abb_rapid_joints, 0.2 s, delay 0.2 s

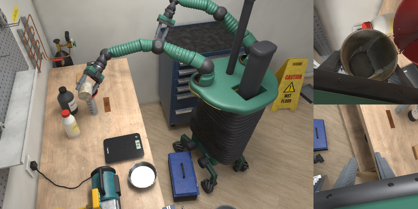R joints -21 53 58 41 -15 78 71, 435 308 319, -19 54 -82, 33 82 47, 40. L joints 41 67 -50 45 -21 49 146, 247 909 262, -50 77 -39, -15 -52 -84, 79. Torso joints 669. Base. Camera -807 1045 1211, 59 -34 -73, -50 -87 0
T_ROB_R: MoveAbsJ [-21.4,53.5,57.9,41.2,-15.5,78.2,71.4], vmax, fine, tool0;
T_ROB_R: g_MoveTo 40.3;
T_ROB_L: MoveAbsJ [41.1,67.3,-50.2,44.6,-20.6,48.8,146.3], vmax, fine, tool0;
T_ROB_L: g_MoveTo 79.2;
Set_torso [668.9];
Set_base [0.0,0.0,0.0];

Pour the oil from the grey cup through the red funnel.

T_ROB_L: MoveAbsJ [38.6,71.5,-54.5,44.2,-24.2,49.8,148.9], vmax, fine, tool0;
T_ROB_L: g_MoveTo 69.6;
Set_base [0.0,0.1,0.0];
